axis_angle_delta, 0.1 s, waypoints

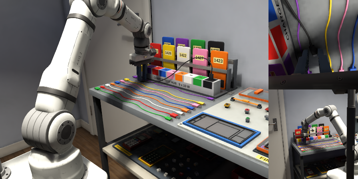R 619 203 800, 0 8 -100, -99 13 1, 19. Base. Camera -181 -621 1152, 63 70 -34, 72 -69 -7

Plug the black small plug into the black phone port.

position: 0.0 0.3 -0.6; rotation: 0.79 -0.09 -0.60 2.5
